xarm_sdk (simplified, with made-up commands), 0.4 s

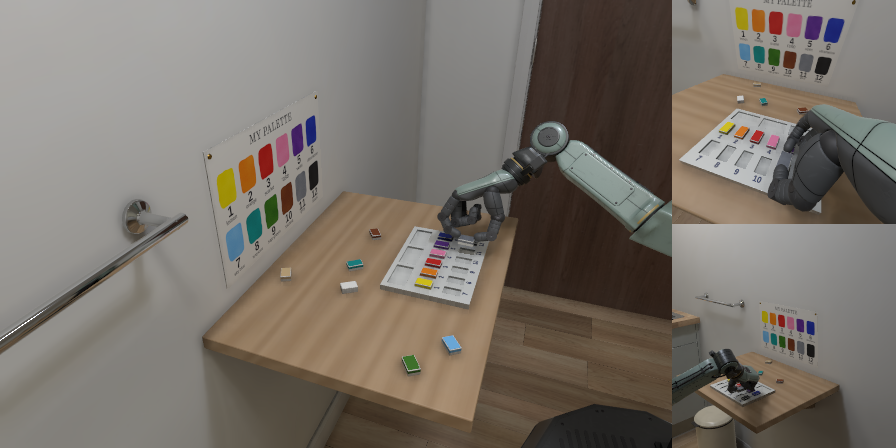R 472 -91 840, 11 46 -88, 98 -22 1, 15, tips 23 32 129, 23 77 131, 8 54 76, -14 52 68. Base. Camera 531 823 1375, 21 -85 -48, -98 -22 -3
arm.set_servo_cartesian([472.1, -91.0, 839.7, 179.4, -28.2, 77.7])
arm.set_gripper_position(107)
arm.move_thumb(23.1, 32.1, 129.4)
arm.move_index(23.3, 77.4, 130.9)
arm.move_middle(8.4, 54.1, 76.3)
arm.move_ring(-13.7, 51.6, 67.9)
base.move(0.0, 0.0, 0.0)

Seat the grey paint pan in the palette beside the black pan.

arm.set_servo_cartesian([471.7, -91.2, 831.2, 180.0, -28.0, 77.7])
arm.set_gripper_position(82)
arm.move_thumb(22.2, 33.1, 127.4)
arm.move_index(24.3, 73.5, 130.0)
arm.move_middle(8.4, 53.1, 78.6)
arm.move_ring(-13.7, 50.6, 70.2)
base.move(0.1, 0.0, 0.0)
